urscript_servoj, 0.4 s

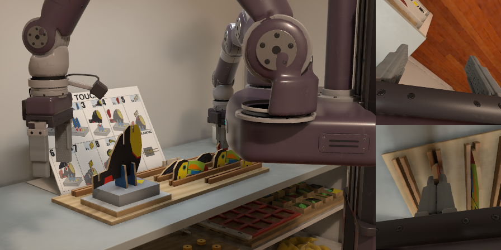R joints 73 81 9 38 0 52 -128, 223 -718 854, 0 0 -100, -82 57 0, 5. L joints -2 26 22 98 0 34 2, 452 174 1017, 0 0 -100, 0 100 0, 94. Torso joints 801. Base. Camera 73 1065 1267, 15 -97 -19, -99 -15 0
servoj([1.2733, 1.4082, 0.1504, 0.6682, 0.0008, 0.9135, -2.2354]) # right
rq_move(241) # right
servoj([-0.0359, 0.4595, 0.3772, 1.7152, -0.0035, 0.5902, 0.0392]) # left
rq_move(0) # left
set_torso([0.801])
set_base([0.000, 0.000, 0.0000])

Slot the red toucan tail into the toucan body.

servoj([1.2716, 1.3577, 0.1666, 0.7054, 0.0007, 0.9104, -2.2335]) # right
rq_move(255) # right
servoj([-0.0352, 0.4592, 0.3775, 1.7158, -0.0032, 0.5895, 0.0382]) # left
